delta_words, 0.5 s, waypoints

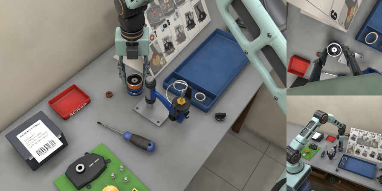R -39 683 624, 0 100 0, 100 0 0, 55. Base. Camera 746, -1 78 62, 100 2 0

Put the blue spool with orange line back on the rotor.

R up 60 ccw 5 close 9 B500500500
